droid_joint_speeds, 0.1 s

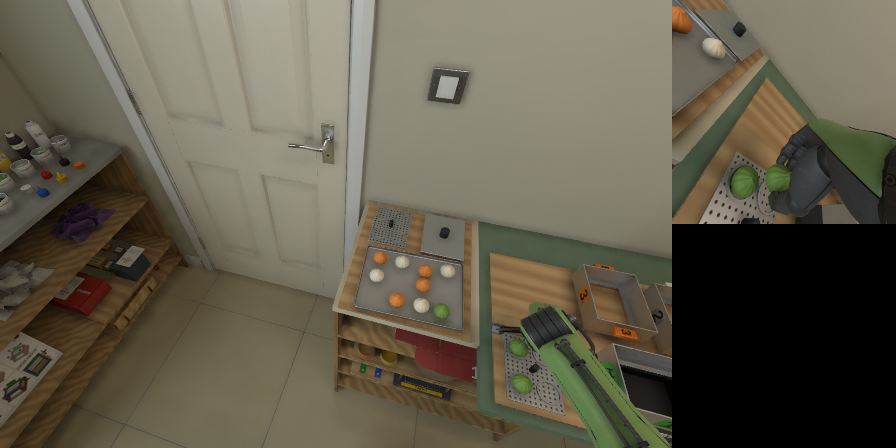R joints -9 39 89 -62 40, 387 -508 84, -20 -28 -94, 83 -56 -1, 34, tips 15 22 124, 23 70 126, 6 71 125, -10 42 60. Torso joints 867. Base. Camera 128 -10 821, 67 -8 -74, -11 -99 0

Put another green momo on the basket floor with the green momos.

[-0.03, 0.13, -0.22, 0.02, 0.46, 0.80, 0.000, 0.000, 0.000, 0.000, 0.000, 0.000, 0.000, 0.000, 0.000, 0.000, 0.000, 0.000, 0.000, 0.000, 0.000, 0.00]
